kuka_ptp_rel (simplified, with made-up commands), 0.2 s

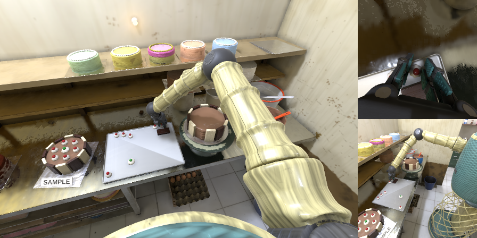R joints 101 14 34 79 84 45 -72, 914 -171 852, 34 -25 -91, -60 -80 0, 30. Torso joints 787. Base. Camera 129 -27 1640, 69 -24 -69, -32 -95 0

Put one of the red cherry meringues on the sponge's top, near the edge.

PTP_REL {A1 0.43, A2 0.09, A3 0.04, A4 0.48, A5 0.05, A6 0.19, A7 0.10}
GRIP(27.8)
